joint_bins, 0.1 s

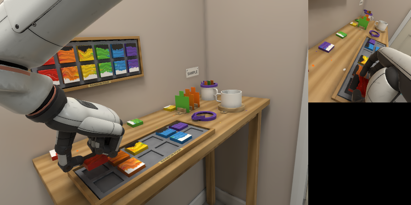R joints -55 11 105 -68 97 116, 474 299 47, 28 7 -96, 28 -96 1, 26, tips 24 33 155, 24 97 156, 9 64 89, -15 61 80, -31 60 72. Torso joints 326. Base. Camera 44 326 280, 87 -42 -26, -45 -89 -10

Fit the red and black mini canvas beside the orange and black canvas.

128 129 128 128 128 129 20 128 128 128 128 128 128 128 128 128 128 128 128 128 128 128 128 128 128 128
